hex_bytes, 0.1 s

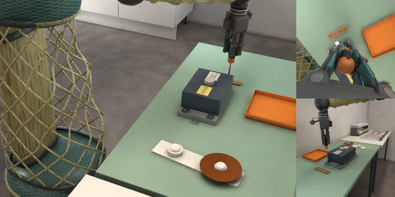R 349 691 1438, 1 100 0, 39 0 -92, 30. Camera 1701, 2 54 84, 100 -3 0

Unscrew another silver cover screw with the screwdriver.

8007FF7E77FE7E9815CF8
